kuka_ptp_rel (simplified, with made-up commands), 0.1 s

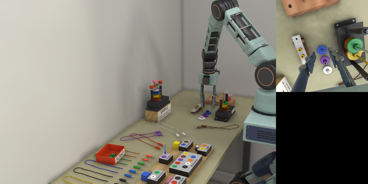R joints 26 43 -21 102 23 39 31, 402 -338 719, 0 0 -100, -100 1 0, 46. Torso joints 236. Base. Camera -141 1310 1358, 49 -82 -31, -86 -50 -5

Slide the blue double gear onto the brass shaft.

; hold
